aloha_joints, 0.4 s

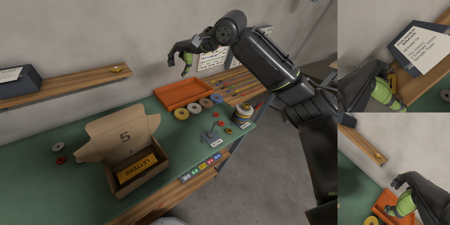R joints 87 32 -58 89 73 -67 15, 594 -59 365, 22 20 -95, 74 61 30, 52, tips 15 13 125, 24 80 125, 6 80 125, -10 40 66, -22 39 60. L joints 127 71 -118 52 95 -65 -2, 508 662 314, 0 2 -100, -94 -33 -1, 66, tips 15 12 123, 16 -94 126, 6 -43 74, -10 -40 66, -22 -39 60. Torso joints 471. Base. Camera 106 -1 593, 72 -3 -69, -5 -100 0
[2.219, 1.235, -2.059, 0.905, 1.657, -1.142, -0.040, 0.69, 0.015, 0.012, 0.123, 0.016, -0.094, 0.126, 0.006, -0.043, 0.074, -0.010, -0.040, 0.066, -0.022, -0.039, 0.060, 1.517, 0.556, -1.011, 1.552, 1.270, -1.176, 0.260, 0.54, 0.015, 0.013, 0.125, 0.024, 0.080, 0.125, 0.006, 0.080, 0.125, -0.010, 0.040, 0.066, -0.022, 0.039, 0.060, 0.471, 0.000, 0.000, 0.000]

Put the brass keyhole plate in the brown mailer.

[2.160, 1.125, -1.956, 0.604, 1.833, -1.212, -0.412, 0.73, 0.015, 0.012, 0.123, 0.016, -0.105, 0.124, 0.006, -0.043, 0.074, -0.010, -0.040, 0.066, -0.021, -0.040, 0.059, 1.517, 0.556, -1.011, 1.553, 1.270, -1.176, 0.260, 0.54, 0.015, 0.013, 0.125, 0.024, 0.080, 0.125, 0.006, 0.080, 0.125, -0.010, 0.040, 0.066, -0.021, 0.039, 0.059, 0.471, 0.000, 0.000, 0.000]
